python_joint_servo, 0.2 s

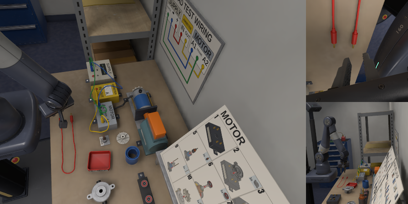R joints 13 26 127 24 48 32, 258 22 72, -23 36 -90, -90 -43 6, 26. Torso joints 541. Base. Camera 430 -483 765, 28 53 -80, 94 -31 12
arm.servo_j([0.234, 0.450, 2.224, 0.410, 0.842, 0.566])
arm.gripper.move(0.026)
torso.move(0.541)
base.move(0.000, 0.000, 0.000)

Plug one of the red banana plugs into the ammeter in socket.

arm.servo_j([0.448, 0.557, 2.242, 0.583, 0.836, 0.399])
arm.gripper.move(0.029)
